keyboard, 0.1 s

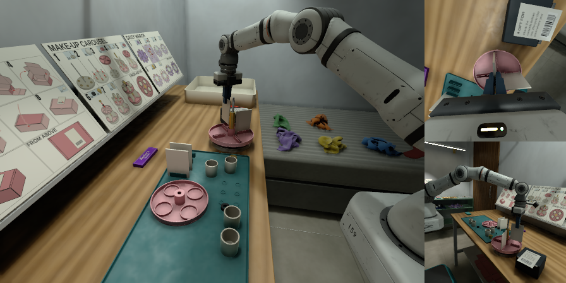R 69 305 896, 0 100 0, 93 0 37, 3. Camera 483, 1 50 87, 100 -2 0

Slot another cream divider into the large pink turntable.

> d1 f6 x3
